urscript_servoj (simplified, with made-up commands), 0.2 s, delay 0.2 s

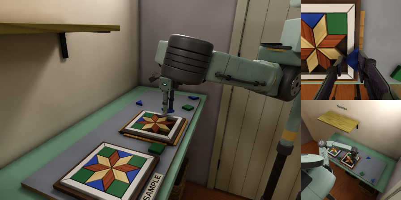R joints -55 103 87 128 77 84 -73, 596 -67 825, -1 -1 -100, 0 -100 1, 30. Torso joints 597. Base. Camera 371 670 1164, 36 -86 -37, -92 -39 2
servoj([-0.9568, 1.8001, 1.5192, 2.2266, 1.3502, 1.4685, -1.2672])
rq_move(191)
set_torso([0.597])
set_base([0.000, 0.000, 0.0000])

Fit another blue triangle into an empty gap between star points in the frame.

servoj([-0.9941, 1.7740, 1.5336, 2.1740, 1.3808, 1.4863, -1.1777])
rq_move(207)
